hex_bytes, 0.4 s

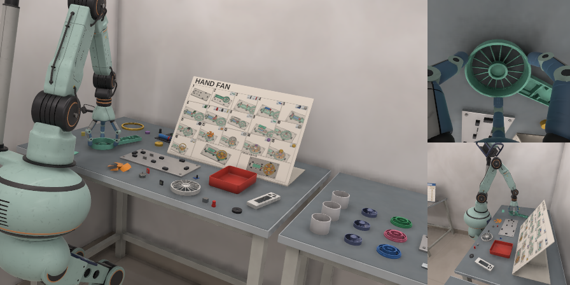R -395 618 1828, 0 100 0, 72 0 70, 95, tips 0 -57 147, 48 27 147, -48 27 147. Base. Camera 646, 3 30 95, 100 -9 0

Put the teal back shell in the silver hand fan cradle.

7FF7FF7408008008006F8800800800800800800800800800800800800
